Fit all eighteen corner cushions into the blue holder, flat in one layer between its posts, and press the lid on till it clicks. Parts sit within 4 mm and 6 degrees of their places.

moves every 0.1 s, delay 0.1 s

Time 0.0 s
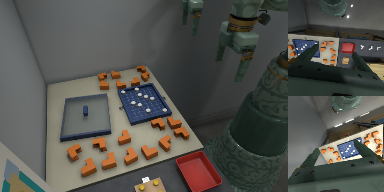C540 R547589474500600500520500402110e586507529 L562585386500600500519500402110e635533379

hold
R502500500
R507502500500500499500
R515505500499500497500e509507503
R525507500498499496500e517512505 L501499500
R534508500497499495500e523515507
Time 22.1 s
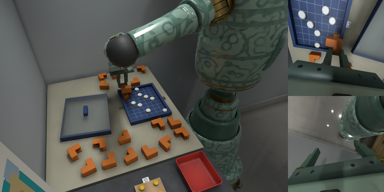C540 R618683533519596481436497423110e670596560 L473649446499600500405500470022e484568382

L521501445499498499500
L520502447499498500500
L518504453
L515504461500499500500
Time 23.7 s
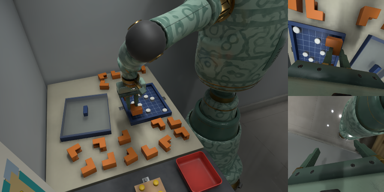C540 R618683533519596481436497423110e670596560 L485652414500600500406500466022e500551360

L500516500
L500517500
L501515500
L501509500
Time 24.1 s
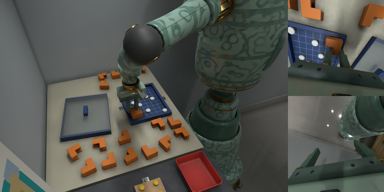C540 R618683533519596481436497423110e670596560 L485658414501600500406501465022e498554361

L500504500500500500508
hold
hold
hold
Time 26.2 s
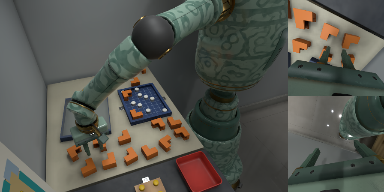C540 R618683533519596481436497423110e670595560 L453656358500600500414501449037e504547357

L490505485
L496503494499500501500
hold
hold
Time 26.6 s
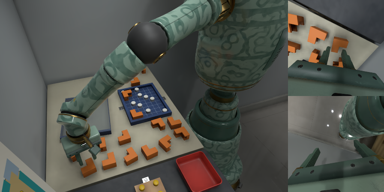C540 R618683533519596481436497423110e670595560 L450658352500600500415500448037e501552359

hold
hold
L502502501
L503506501
L503510501
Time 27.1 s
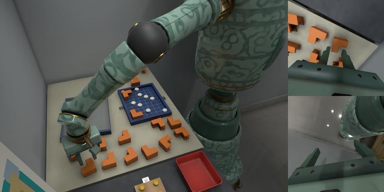C540 R618683533519596481436497423110e670595560 L450658352500600500415500448037e501551359

L501511500
L500507500
hold
hold
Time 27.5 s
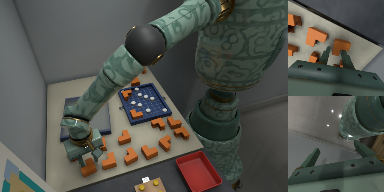C540 R618683533519596481436497423110e670595560 L450662352500600500415500448037e500554360

L501500500500500500482
hold
hold
hold
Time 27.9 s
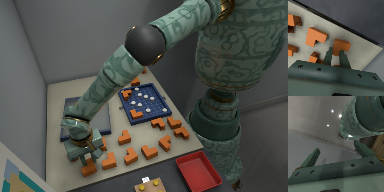C540 R618683533519596481436497423110e670595560 L451662352500600500415500448022e500554360

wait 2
L500479501
L500462502
L503467507e517482487
L508485516
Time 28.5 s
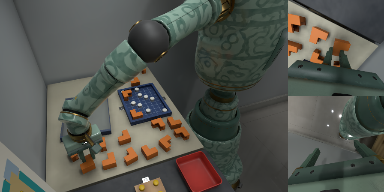C540 R618683533519596481436497423110e670595560 L451655353500600500415500447022e503549357

L515495531500502499500
L522496543500503499500
L526496552500503500500
L527496554500502500500
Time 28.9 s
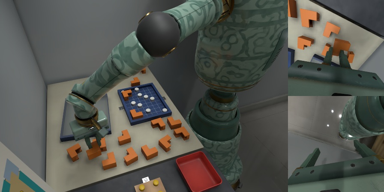C540 R618683533519596481436497423110e670596560 L456650364500600500414500449022e507544355

L527498555501503499500
L528499555501503499500
L528499555501503499500
L528499555500503500500
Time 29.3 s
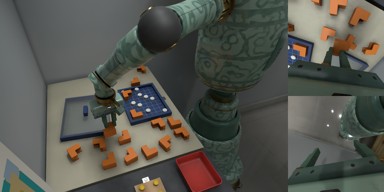C540 R618683533519596481436497423110e670596560 L467649387500600500412500453022e507542355

L528499555500503500500
L528500555
L527501554501502499500
L527501554501503499500
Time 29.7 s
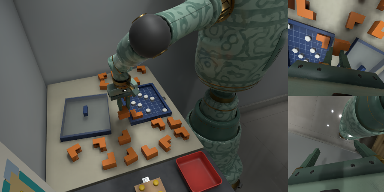C540 R618683533519596481436497423110e670596560 L479649410500600499410499456022e501548359

L528501554500503499500
L528502555500503500500e475535532
L527503555500503500500
L526502554501503500500
